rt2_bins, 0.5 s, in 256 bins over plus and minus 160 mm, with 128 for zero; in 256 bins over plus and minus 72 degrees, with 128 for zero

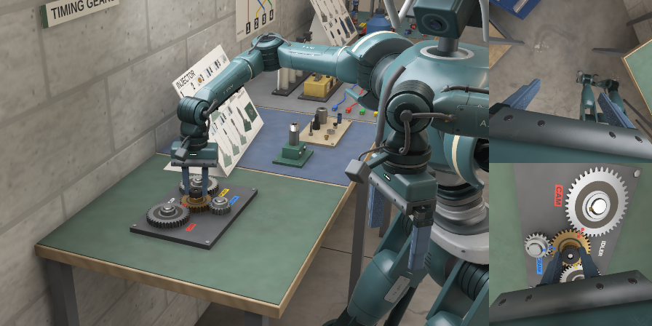R 472 -323 62, 0 0 -100, 94 -34 0, 33. L 317 344 287, 0 0 -100, 0 -100 0, 110. Base. Camera 767 1049 789, -27 -87 -42, -96 29 0

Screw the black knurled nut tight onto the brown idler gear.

0 128 128 128 128 128 150 144 128 128 128 128 128 128 0 128 128 128
